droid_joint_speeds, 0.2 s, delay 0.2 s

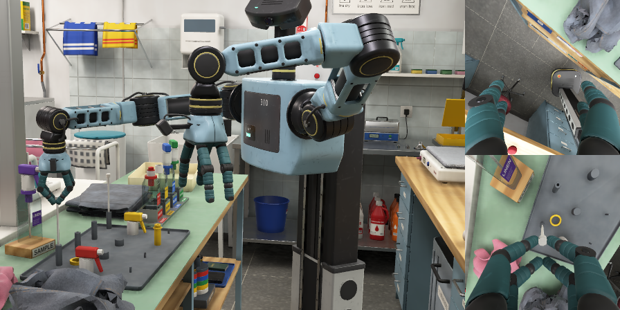R joints 80 37 -81 62 -102 92 39, 589 -297 203, -2 -8 -100, -97 25 0, 9, tips 19 -12 130, 19 13 131, -19 7 129, -19 -7 129. L joints -13 126 14 105 -56 80 -69, 429 368 362, 0 0 -100, 0 -100 0, 112, tips 19 66 131, 19 -66 131, -19 -66 131, -19 66 131. Torso joints 839. Base. Camera 848 1353 599, -43 -89 -16, -90 43 2

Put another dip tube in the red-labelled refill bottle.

[0.38, -0.02, 0.11, -0.04, 0.10, 0.44, -0.04, 1.00, 0.000, 0.000, 0.000, 0.000, 0.000, 0.000, 0.000, 0.000, 0.000, 0.000, 0.000, 0.000, 0.00, 0.00, 0.00, 0.00, 0.00, 0.00, 0.00, 0.00, 0.000, 0.000, 0.000, 0.000, 0.000, 0.000, 0.000, 0.000, 0.000, 0.000, 0.000, 0.000, 0.000, 0.000, 0.000, 0.00]
